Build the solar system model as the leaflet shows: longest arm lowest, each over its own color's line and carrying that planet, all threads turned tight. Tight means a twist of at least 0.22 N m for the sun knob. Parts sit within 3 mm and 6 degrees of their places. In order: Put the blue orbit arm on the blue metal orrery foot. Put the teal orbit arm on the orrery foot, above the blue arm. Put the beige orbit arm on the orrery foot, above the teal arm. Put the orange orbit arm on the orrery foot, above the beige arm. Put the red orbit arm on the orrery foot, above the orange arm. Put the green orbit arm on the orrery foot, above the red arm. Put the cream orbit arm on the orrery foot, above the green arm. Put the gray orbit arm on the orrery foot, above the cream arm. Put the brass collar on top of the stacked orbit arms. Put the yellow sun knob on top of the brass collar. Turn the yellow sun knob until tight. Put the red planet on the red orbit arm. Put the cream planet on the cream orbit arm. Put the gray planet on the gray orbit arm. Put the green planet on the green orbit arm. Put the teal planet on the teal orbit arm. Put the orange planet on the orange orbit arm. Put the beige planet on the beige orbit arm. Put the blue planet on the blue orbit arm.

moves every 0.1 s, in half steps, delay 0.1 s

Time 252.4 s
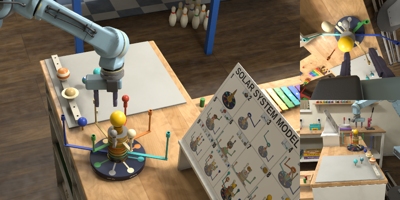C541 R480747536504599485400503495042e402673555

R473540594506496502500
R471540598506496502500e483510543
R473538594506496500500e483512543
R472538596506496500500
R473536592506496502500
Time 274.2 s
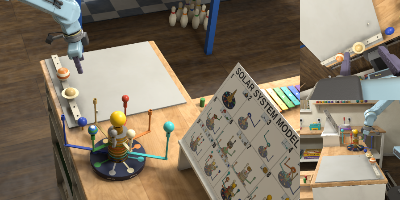C541 R447760609520598504505503400062e384667563

R430518577500502500500e464510547
R429520574500504500500
R435534570498504499500
R449556560
R467570544499502502500
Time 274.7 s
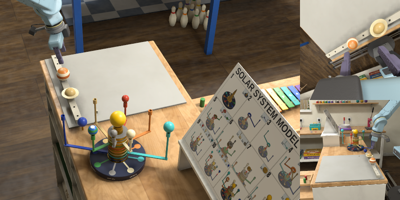C541 R429768628520598502502501400062e375670576

R486570521
R497554508
R499524502
hold
R501498498
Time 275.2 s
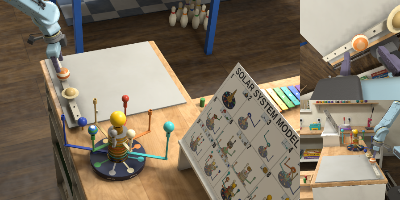C541 R426781633519598501501501400062e376677585

hold
hold
R500500500
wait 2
R504520499
R508540501
R508546501
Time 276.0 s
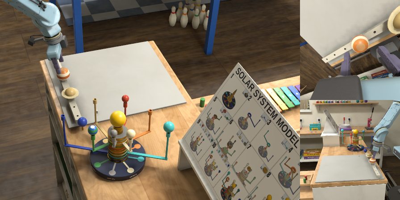C541 R427783633519598501501501400062e377678586

R506540500501500498500
R506532496
R506524496
R503514497
hold
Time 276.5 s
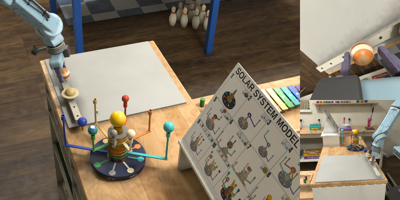C541 R428793632520598502501501400062e380683590

hold
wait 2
R500500500500500500460
R500500500500500500460
R500500500500500500460
R500500500500500500460
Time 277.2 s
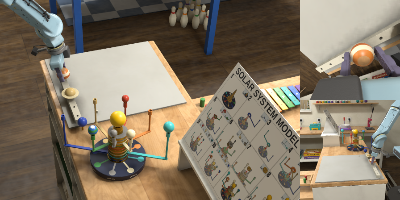C541 R428793632520598502501501400055e380684590

R500500500500500500490
R500500500500500500490
R499500502500500500490
hold
R499488502
R500468500
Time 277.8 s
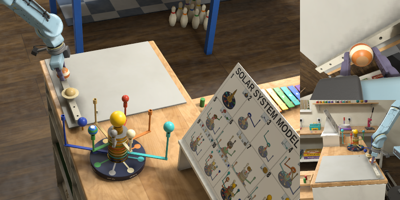C541 R428793632520598501501501400048e380684591

R503448499
R508438494
R525440477
R548450454
R565458436
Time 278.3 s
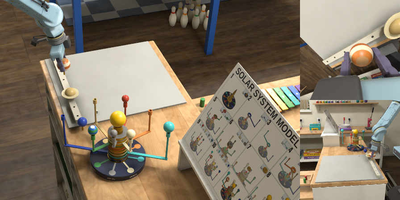C541 R431780630520598502501501400048e379677584

R569464431
R571468432502500501500
R574470431
R571468432
R571468432
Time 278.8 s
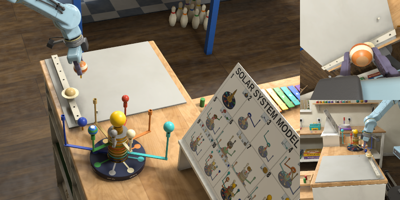C541 R450770612520598502501502400048e387672571

R571468432
R572468430
R572468430503500499500
R571468432
R574468431
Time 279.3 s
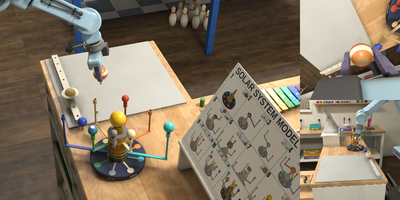C541 R469761593520598503501503400048e396671560

R574468431
R574470431
R572468430
R571468432
R574468431502500501500
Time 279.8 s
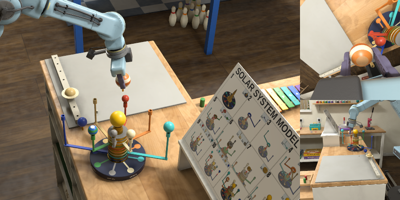C541 R489752575520598504501503400048e406674551

R572474430
R572478430
R558498444501500498500
R538532465
R518540485
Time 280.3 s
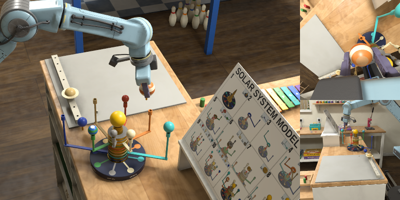C541 R508746557520598505502504400048e418682542

R506522496
hold
hold
hold
hold
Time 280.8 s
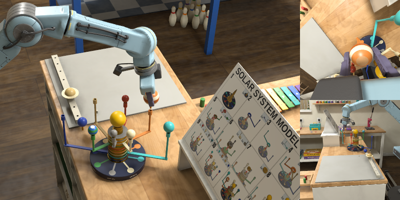C541 R510752555521598505502504400048e421684541

R500510500
R500518500
R500522500
R500520500
R500520500
R500518500
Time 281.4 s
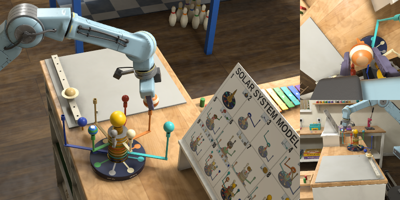C541 R510756555520598505502504400048e422685542

R500510500
hold
hold
hold
hold
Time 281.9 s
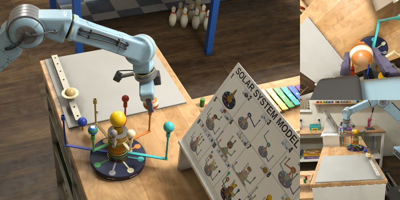C541 R510758555521598505502504400048e422685542

R499500502500502500510
R499500502500502500503
hold
R500500500
hold
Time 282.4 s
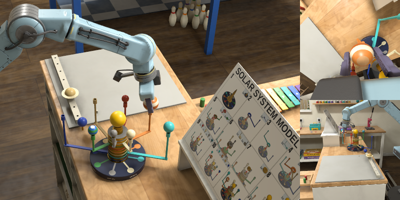C541 R510758555521598504501504400051e422685542

hold
hold
hold
R500500500500498500521
hold
hold
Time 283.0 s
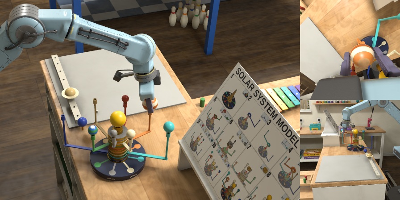C541 R510758555521598504501504400052e422685542

hold
hold
hold
R501496503
R500490506500502500500
R497472508
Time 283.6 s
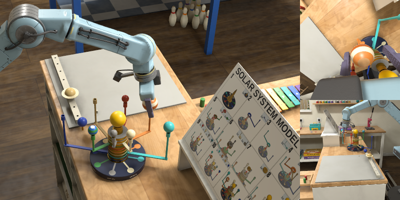C541 R510758555521598505502504400072e422685542

R499444504
R483436511500504500500
R459446530500508500500
R438476550499512502500
R427512555497516501500
